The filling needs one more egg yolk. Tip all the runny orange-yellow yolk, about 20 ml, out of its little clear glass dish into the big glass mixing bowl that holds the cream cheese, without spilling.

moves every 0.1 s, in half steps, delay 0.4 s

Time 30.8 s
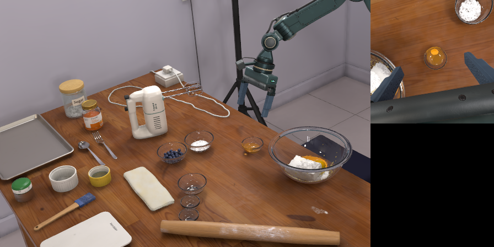C530 R530715629468592478442500582110

hold
hold
hold
hold
hold
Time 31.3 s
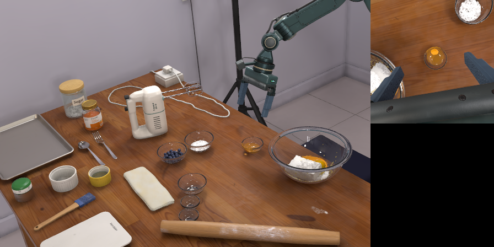C530 R530715629468592478442500582110

hold
hold
hold
hold
hold
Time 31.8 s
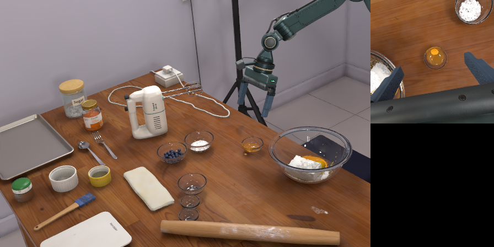C530 R530715629468592478442500582110

done
